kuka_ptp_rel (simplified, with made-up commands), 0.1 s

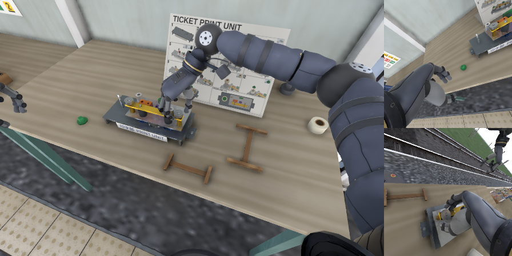R joints 83 35 -80 85 113 -73 -55, 537 -88 963, 0 0 -100, -21 98 0, 36, tips 15 21 124, 24 72 125, 6 72 125, -10 40 66, -21 39 60. L joints 70 69 -57 98 81 -68 6, 580 351 1021, 0 0 -100, -94 34 0, 37, tips 15 -21 124, 24 -73 125, 6 -73 125, -10 -41 66, -21 -39 60. Torso joints 668. Base. Head -14 50. Camera 136 -36 1377, 62 -15 -77, -24 -97 -1

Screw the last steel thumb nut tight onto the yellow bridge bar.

R: PTP_REL {A1 -0.06, A2 0.04, A3 -0.01, A4 0.15, A5 -0.07, A6 0.08, A7 0.08}
R: GRIP(36.8)
L: GRIP(37.0)
